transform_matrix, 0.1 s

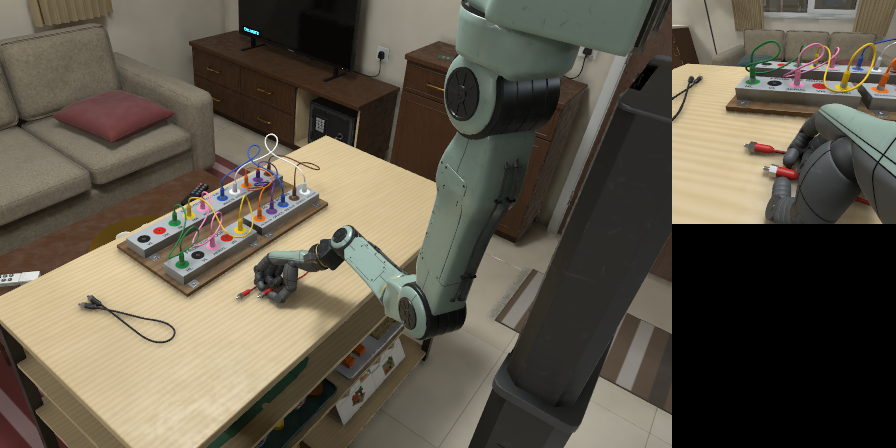R 529 -64 -2, 14 54 -83, 98 -20 3, 8, tips 23 37 128, 24 76 130, 8 52 89, -14 48 79. Base. Camera -118 680 931, 43 -69 -58, -81 -58 9
matrix: 0.154 0.979 0.135 0.529 0.819 -0.203 0.537 -0.064 0.553 0.028 -0.833 -0.002; gripper: 0.008; thumb: 0.023 0.037 0.128; index: 0.024 0.076 0.130; middle: 0.008 0.052 0.089; ring: -0.014 0.048 0.079
base: 0.000 0.000 0.000

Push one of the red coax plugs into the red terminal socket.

matrix: 0.157 0.979 0.131 0.528 0.817 -0.203 0.540 -0.063 0.555 0.023 -0.831 -0.008; gripper: 0.006; thumb: 0.022 0.038 0.129; index: 0.024 0.074 0.130; middle: 0.008 0.052 0.088; ring: -0.013 0.048 0.080
